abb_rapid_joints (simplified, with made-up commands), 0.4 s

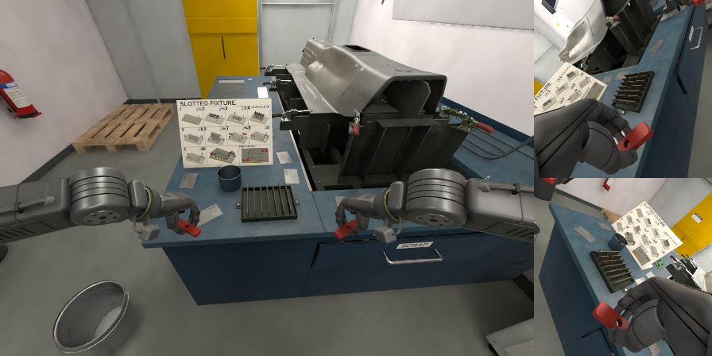R joints 120 70 -121 136 69 -52 44, 423 -187 938, 0 0 -100, 87 50 0, 15, tips 12 25 104, 20 52 105, 5 53 105, -8 36 47, -18 36 43. L joints 110 71 -111 136 70 -54 41, 426 189 937, 0 0 -100, -86 50 0, 15, tips 13 -25 104, 21 -53 105, 5 -52 105, -9 -36 47, -18 -35 42. Torso joints 649. Base. Head 0 40. Camera 137 2 1329, 76 0 -65, 0 -100 0
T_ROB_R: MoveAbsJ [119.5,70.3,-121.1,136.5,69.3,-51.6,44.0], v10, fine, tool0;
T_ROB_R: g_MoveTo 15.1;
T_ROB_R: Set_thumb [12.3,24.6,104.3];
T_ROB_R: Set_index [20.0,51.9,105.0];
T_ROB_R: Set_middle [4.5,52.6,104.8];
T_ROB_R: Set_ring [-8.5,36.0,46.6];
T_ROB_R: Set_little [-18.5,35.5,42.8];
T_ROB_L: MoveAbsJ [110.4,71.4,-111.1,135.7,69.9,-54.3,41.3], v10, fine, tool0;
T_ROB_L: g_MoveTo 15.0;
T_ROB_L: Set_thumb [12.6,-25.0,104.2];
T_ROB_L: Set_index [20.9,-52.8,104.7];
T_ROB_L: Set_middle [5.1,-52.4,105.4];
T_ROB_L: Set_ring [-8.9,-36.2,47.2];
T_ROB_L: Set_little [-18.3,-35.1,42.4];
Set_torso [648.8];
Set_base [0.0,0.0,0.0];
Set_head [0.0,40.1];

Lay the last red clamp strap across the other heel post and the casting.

T_ROB_R: MoveAbsJ [119.5,70.4,-121.1,136.4,69.4,-51.6,43.9], v300, fine, tool0;
T_ROB_R: g_MoveTo 0.2;
T_ROB_R: Set_thumb [14.3,41.4,99.0];
T_ROB_R: Set_index [18.2,42.6,102.4];
T_ROB_R: Set_middle [4.4,45.3,101.8];
T_ROB_R: Set_ring [-8.6,35.3,47.1];
T_ROB_R: Set_little [-18.0,35.1,43.0];
T_ROB_L: MoveAbsJ [110.5,71.3,-111.0,135.7,70.0,-54.4,41.4], v300, fine, tool0;
T_ROB_L: g_MoveTo 0.3;
T_ROB_L: Set_thumb [14.1,-41.9,98.4];
T_ROB_L: Set_index [19.7,-45.9,102.6];
T_ROB_L: Set_middle [4.6,-42.6,101.4];
T_ROB_L: Set_ring [-9.1,-36.4,47.1];
T_ROB_L: Set_little [-18.0,-35.1,42.4];
Set_base [14.5,-105.6,0.5];
Set_head [0.1,40.1];
